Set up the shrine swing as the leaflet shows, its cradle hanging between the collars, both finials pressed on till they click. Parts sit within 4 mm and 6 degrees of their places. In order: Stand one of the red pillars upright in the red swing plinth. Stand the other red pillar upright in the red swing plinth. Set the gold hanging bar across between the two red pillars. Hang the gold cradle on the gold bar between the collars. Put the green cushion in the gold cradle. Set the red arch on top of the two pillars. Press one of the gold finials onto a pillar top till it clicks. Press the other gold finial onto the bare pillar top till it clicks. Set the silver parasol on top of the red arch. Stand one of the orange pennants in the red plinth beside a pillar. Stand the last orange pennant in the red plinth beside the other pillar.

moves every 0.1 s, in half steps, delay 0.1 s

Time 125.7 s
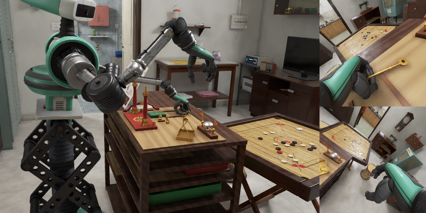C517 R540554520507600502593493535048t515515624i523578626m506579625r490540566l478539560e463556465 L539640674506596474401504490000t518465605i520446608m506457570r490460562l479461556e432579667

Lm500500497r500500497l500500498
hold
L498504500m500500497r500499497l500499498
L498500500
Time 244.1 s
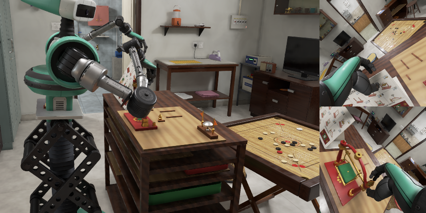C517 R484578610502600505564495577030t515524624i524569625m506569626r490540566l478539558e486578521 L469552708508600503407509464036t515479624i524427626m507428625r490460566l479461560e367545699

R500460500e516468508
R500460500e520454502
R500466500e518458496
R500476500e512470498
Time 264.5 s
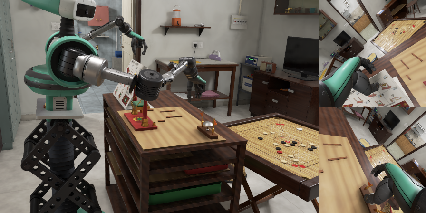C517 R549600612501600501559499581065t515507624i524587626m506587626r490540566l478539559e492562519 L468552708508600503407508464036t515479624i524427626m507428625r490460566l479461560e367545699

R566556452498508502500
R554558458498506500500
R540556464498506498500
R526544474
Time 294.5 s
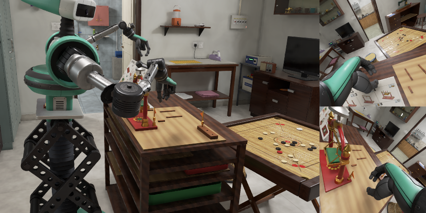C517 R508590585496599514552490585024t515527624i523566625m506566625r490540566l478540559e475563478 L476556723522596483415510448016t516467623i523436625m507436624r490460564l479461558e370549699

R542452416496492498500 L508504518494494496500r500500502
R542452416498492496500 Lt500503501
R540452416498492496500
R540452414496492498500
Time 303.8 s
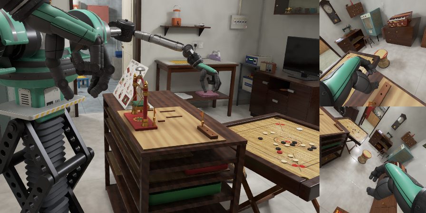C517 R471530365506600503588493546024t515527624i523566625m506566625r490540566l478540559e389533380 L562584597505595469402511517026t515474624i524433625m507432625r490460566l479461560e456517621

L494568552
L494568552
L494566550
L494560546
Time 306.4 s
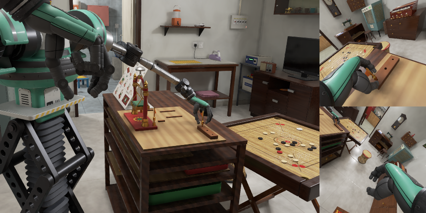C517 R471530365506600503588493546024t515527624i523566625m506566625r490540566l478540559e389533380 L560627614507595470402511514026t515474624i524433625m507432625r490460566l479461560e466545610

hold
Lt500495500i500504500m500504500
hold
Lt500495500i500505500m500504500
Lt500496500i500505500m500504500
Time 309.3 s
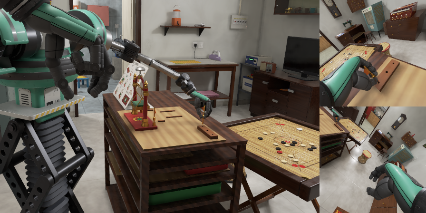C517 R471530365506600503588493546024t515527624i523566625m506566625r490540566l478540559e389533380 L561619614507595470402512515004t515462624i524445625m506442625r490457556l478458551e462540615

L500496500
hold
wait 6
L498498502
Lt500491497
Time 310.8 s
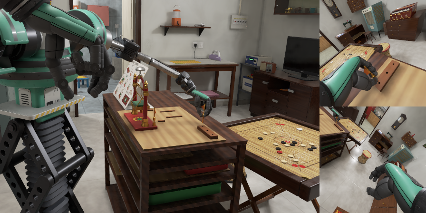C517 R471530365506600503588493546024t515527624i523566625m506566625r490540566l478540559e389533380 L560617614507595470402512515004t515462624i524445625m506442625r490457556l478458551e461539616

L482466520e484470520
L478454524500502500500e480452520
L482462518e488456514
L490474510e494472508
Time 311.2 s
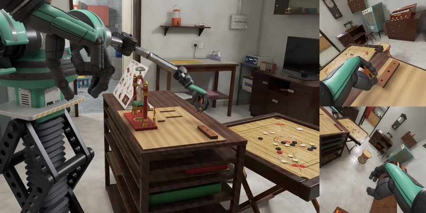C517 R471530366506600503588493546024t515527624i523566625m506566625r490540566l478540559e389533380 L556609618507595470402512515004t515462624i524445625m506442625r490457556l478458551e458530619

L492488506500500500500e496478504
L492486512e496480506
L492486512e496480506
L492490502500502500500e496492506
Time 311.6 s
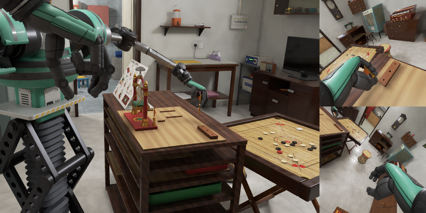C517 R471530365506600503588493546024t515527624i523566625m506566625r490540566l478540559e389533380 L555607620507595470402512516004t515462624i524445625m506442625r490457556l478458551e457526620

L496488494498504500500e486510506
L492490502e474530508
L492488514500498500500e466532508
L494482514e472518506
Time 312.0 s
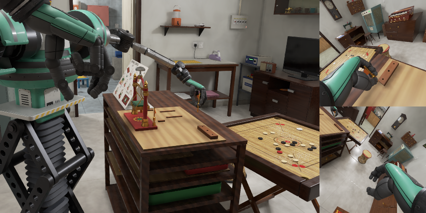C517 R471530365506600503588493546024t515527624i523566625m506566625r490540566l478540559e389533380 L554604620506595470402512517004t515462624i524445625m506442625r490457556l478458551e453530622

L492484510e484508506
L486474512e476512508
L476450522502502500500t499491497e454522510
L466432532e448528510
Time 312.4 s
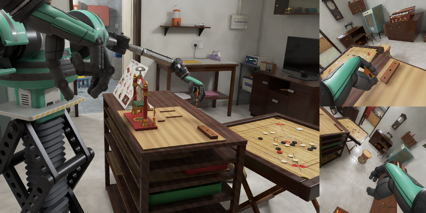C517 R471530365506600503588493546024t515527624i523566625m506566625r490540566l478540559e389533380 L551598623507595470402512517004t515462624i524445625m506442625r490457556l478458551e446533623

L460436540500502498500e452528506
L454450544500504498500e460530502
L450468548502504500500e464530498
L444488554502504500500
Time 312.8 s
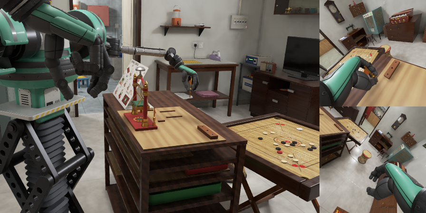C517 R471530365506600503588493546024t515527624i523566625m506566625r490540566l478540559e389533380 L541587633507596471403513519004t515462624i524445625m506442625r490457556l478458551e436540624

L438504558
L432514560502504498500
L430518562
L430520564502504498500
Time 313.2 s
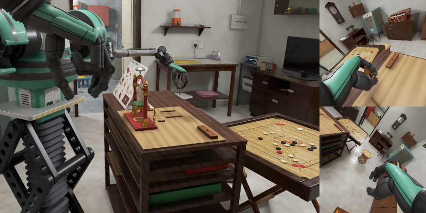C517 R471530366506600503588493546024t515527624i523566625m506566625r490540566l478540559e389533380 L527589647508596473403514521004t515462624i524445625m506442625r490457556l478458551e429544623

L432518564e484500500
L432518562502504500500
L432518562
L432520560502502498500
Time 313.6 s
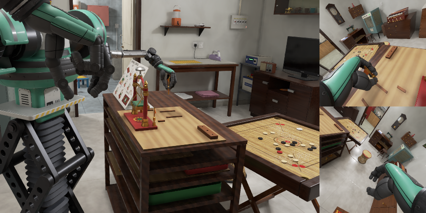C517 R471530365506600503588493546024t515527624i523566625m506566625r490540566l478540559e389533380 L512594661508596474404515523004t515462624i524445625m506442625r490457556l478458551e427545623

L432520556504502498500
L434526546
L438532530502502500500
L442538512502502500500
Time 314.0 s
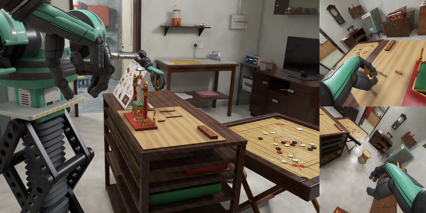C517 R471530366506600503588493546024t515527624i523566625m506566625r490540566l478540559e389533380 L498599671509596475404516525004t515462624i524445625m506442625r490457556l478458551e426545623

L444544498502502500500
L446546490502502500500e458518490
L446548486e456518488
L450544486500502500500
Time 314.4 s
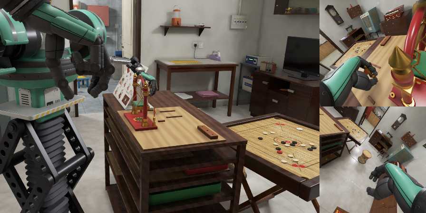C517 R471530365506600503588493546024t515527624i523566625m506566625r490540566l478540559e389533380 L486609670509597477405515526004t515462624i524445625m506442625r490457556l478458551e418550621

L456540488
L466532492
L476522494
L488512496
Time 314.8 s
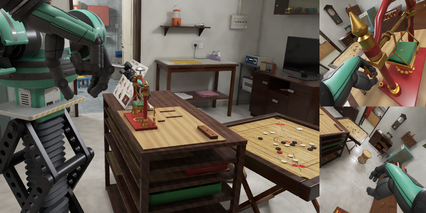C517 R471530366506600503588493546024t515527624i523566625m506566625r490540566l478540559e389533380 L478617668509597477405516527004t515462624i524445625m506442625r490457556l478458551e414553619

L494504498
hold
hold
L502498500502500498500
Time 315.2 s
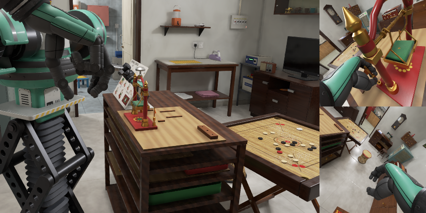C517 R471530365506600503588493546024t515527624i523566625m506566625r490540566l478540559e389533380 L477617668509597477405515527004t515462624i524445625m506442625r490457556l478458551e413553618

hold
L500500500500500500500
hold
hold
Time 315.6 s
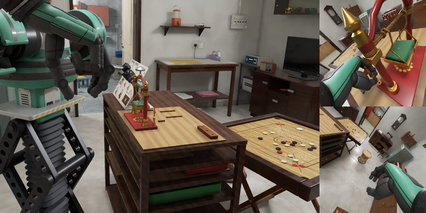C517 R471530366506600503588493546024t515527624i523566625m506566625r490540566l478540559e389533380 L478617668510597477405516527004t515462624i524445625m506442625r490457556l478458551e413553618

hold
L498500500
hold
L496502500
L496502500
L496504500
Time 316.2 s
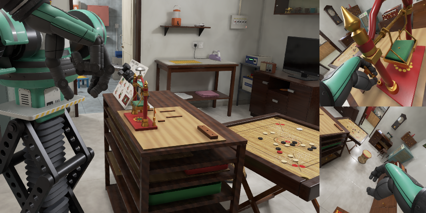C517 R471530365506600503588493546024t515527624i523566625m506566625r490540566l478540559e389533380 L477618668510597477405516527004t515462624i524445625m506442625r490457556l478458551e413554618

L498506500
L498508500
L500508500
L500506500
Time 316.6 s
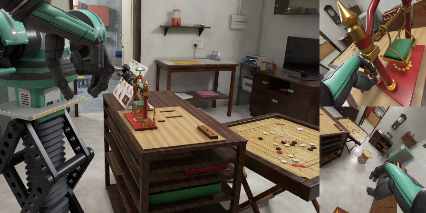C517 R471530366506600503588493546024t515527624i523566625m506566625r490540566l478540559e389533380 L476619668510597477405516527004t515462624i524445625m506442625r490457556l478458551e413554618

L500504500
L500504500
hold
hold
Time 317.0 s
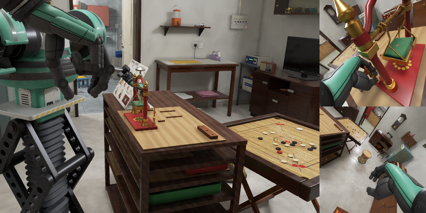C517 R471530365506600503588493546024t515527624i523566625m506566625r490540566l478540559e389533380 L477620668510597477405516527004t515462624i524445625m506442625r490457556l478458551e414554618

hold
L500500500500502500500
L500502500500506500500
L500506498502510498500
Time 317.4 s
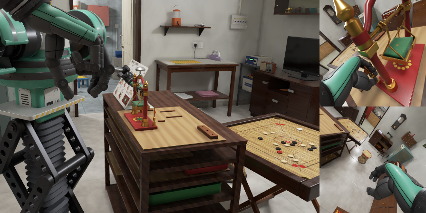C517 R471530365506600503588493546024t515527624i523566625m506566625r490540566l478540559e389533380 L477621668509597477406516529004t515462624i524445625m506442625r490457556l478458551e415554618

L500508498502512498500
L500510498504510500500
L502510498506506502500
L500510498
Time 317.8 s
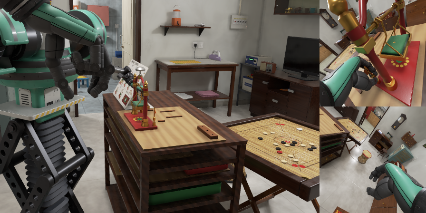C517 R471530366506600503588493546024t515527624i523566625m506566625r490540566l478540559e389533380 L477623667508598479408515536004t515462624i524445625m506442625r490457556l478458551e418554619

L500506500i498505498m500506497
L500502502498500498500
L500500502496500498500
L500500502496500498500
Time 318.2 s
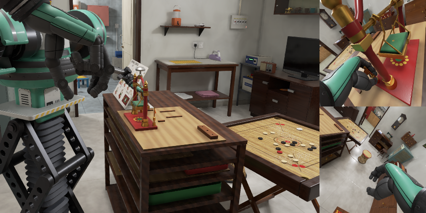C517 R471530365506600503588493546024t515527624i523566625m506566625r490540566l478540559e389533380 L477624667509597478408516536004t515463624i523445625m506442624r490457556l478458551e420554619

L500500502496500498500
hold
hold
hold
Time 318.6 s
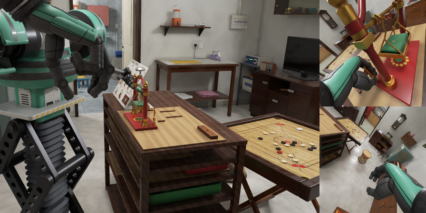C517 R471530365506600503588493546024t515527624i523566625m506566625r490540566l478540559e389533380 L477624668509597477408517535004t515463624i523445625m506442624r490457556l478458551e422554619

Lt500495499i500502499m500503499
L500500500t501500500i500501500m500501500
Lt500501500i500499500m500499500
Lt500501500i500498500m500498500
Lt500502500i500497500m500497500
Lt500503500i500497500m500497500
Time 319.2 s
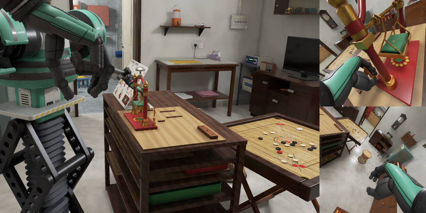C517 R471530365506600503588493546024t515527624i523566625m506566625r490540566l478540559e389533380 L477624668509597477408517535008t515465624i523444625m506440625r490457556l478458551e422554619

Lt500507500i500491500m500493500r500502504l500501503
Lm500495500
Lt500505500r500502507l501502506
Lm500499501r500500504l500501503
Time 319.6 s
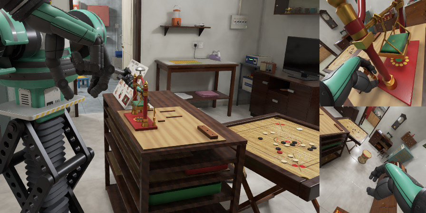C517 R471530365506600503588493546024t515527624i523566625m506566625r490540566l478540559e389533380 L477624668509597477408517535022t515471624i523435625m506434625r490459559l478459553e422554619

L500496500r500500504
L500492500r500500502l500500502
L500484500r500500502
L500474500r500500502
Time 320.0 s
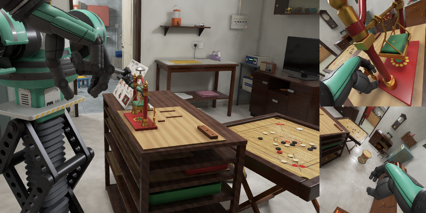C517 R471530366506600503588493546024t515527624i523566625m506566625r490540566l478540559e389533380 L477623668509597477408517535024t515472624i523434625m506433626r490459564l478460557e420554619

L498464500l500500502
L498454500r500501501
L498444500r500501501l501500501
L496436502
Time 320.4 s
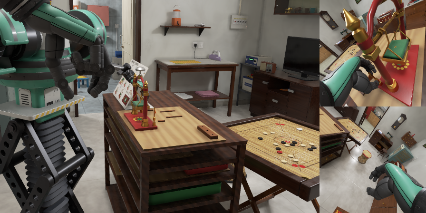C517 R471530366506600503588493546024t515527624i523566625m506566625r490540566l478540559e389533380 L476614668509597477408517536024t515473624i523434625m506433626r490459566l478460559e414552619

L494430506l501501501e482490504
L488428512e492494504
L482432516e496492504
L480440520e502488506
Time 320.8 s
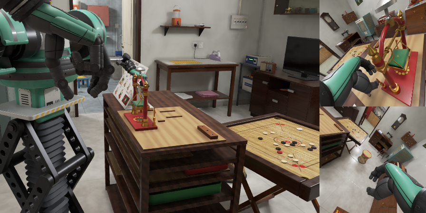C517 R471530365506600503588493546024t515527624i523566625m506566625r490540566l478540559e389533380 L474599669510597477408518536024t515473624i523434625m506433626r490460566l479461560e410549620

L482452518e506486510
L488468512e506488510
L492484506
L498494502
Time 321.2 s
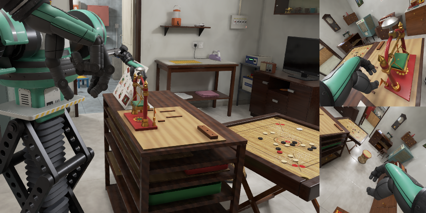C517 R471530365506600503588493546024t515527624i523566625m506566625r490540566l478540559e389533380 L471590673510597477408518536024t515473624i523434625m506434626r490460566l479461560e411547621

hold
hold
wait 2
L500490502502502500500t500506500i500494501m500494500
L502480506504502498500t500511500i500489501m500490500
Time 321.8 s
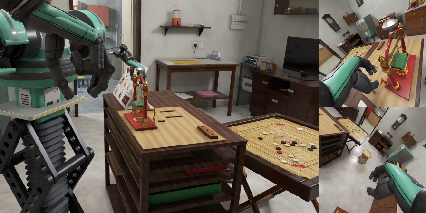C517 R471530365506600503588493546024t515527624i523566625m506566625r490540566l478540559e389533380 L471590673509597477408517536024t515473624i523434625m506433626r490460566l479461560e411547621

L506466510508500496500
L506450512512500494500e500502502
L506436516514500494500
L508428518516500492500
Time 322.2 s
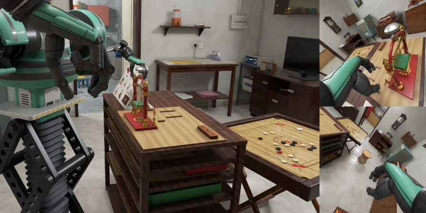C517 R471530366506600503588493546024t515527624i523566625m506566625r490540566l478540559e389533380 L472581675513598483409518538044t515483624i523423626m506424626r490460566l479461560e411546621

L512424520518500492500e504486506
L510426520518500492500e510490506
L508434518516500492500
L508444514514502494500
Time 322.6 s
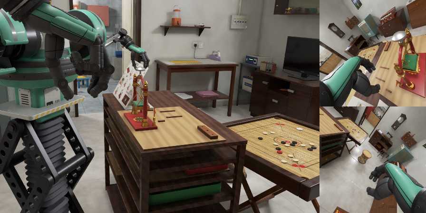C517 R471530365506600503588493546024t515527624i523566625m506566625r490540566l478540559e389533380 L474565680518598496410518540045t515483624i523423626m506424626r490460566l479461560e411543623

L506460512510502496500e514492506
L502476508506500498500e516502502
L502488502
L502496500
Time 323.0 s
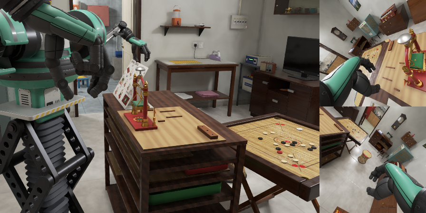C517 R471530365506600503588493546024t515527624i523566625m506566625r490540566l478540559e389533380 L475557682521598503411518541045t515483624i523423626m506424626r490460566l479461560e414542623

hold
hold
hold
hold
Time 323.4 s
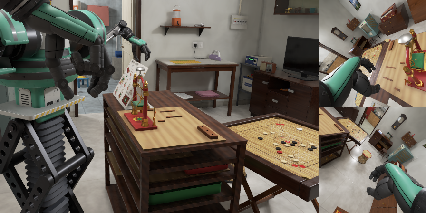C517 R471530366506600503588493546024t515527624i523566625m506566625r490540566l478540559e389533380 L475557682521598503411518541045t515483624i523423626m506424626r490460566l479461560e414542623

hold
hold
hold
hold
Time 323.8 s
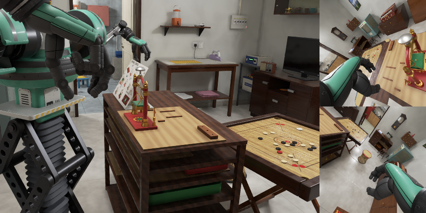C517 R471530365506600503588493546024t515527624i523566625m506566625r490540566l478540559e389533380 L475557682521598503411518541045t515483624i523423626m506424626r490460566l479461560e414542623

hold
hold
hold
hold
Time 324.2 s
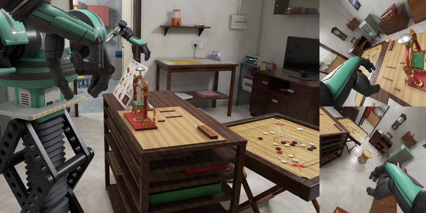C517 R471530365506600503588493546024t515527624i523566625m506566625r490540566l478540559e389533380 L475557682521598503411518541045t515483624i523423626m506424626r490460566l479461560e414542623

done
